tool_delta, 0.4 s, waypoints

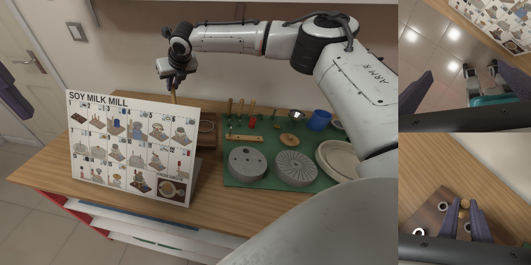R -111 307 607, -27 79 55, 89 0 45, 19. L -299 121 143, 0 100 0, 87 0 50, 128. Base. Head -30 43. Camera 494, 0 68 73, 100 0 0

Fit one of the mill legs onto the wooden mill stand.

R500442542507501491482 L500500500500500500500
